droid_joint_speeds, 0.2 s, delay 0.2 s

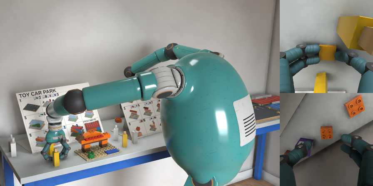R joints 104 49 -120 58 115 -57 -10, 623 -324 71, 7 -12 -99, 83 56 -1, 58, tips 0 -38 146, 12 37 146, -12 37 146. L joints 70 64 -71 79 -97 68 106, 522 355 4, 0 0 -100, 25 97 0, 25, tips 0 23 129, 12 -19 131, -12 -19 131. Torso joints 454. Base. Camera -663 1362 714, 57 -79 -25, -81 -59 3

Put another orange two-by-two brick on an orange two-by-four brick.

[-0.04, -0.02, 0.01, -0.04, 0.00, 0.02, -0.01, 0.55, 0.000, 0.010, 0.000, 0.000, -0.010, 0.000, 0.000, -0.010, 0.000, 0.00, 0.00, 0.00, 0.00, 0.00, 0.00, 0.00, 0.92, 0.000, 0.000, 0.000, 0.000, 0.000, 0.000, 0.000, 0.000, 0.000, 0.000, 0.000, 0.000, 0.00]
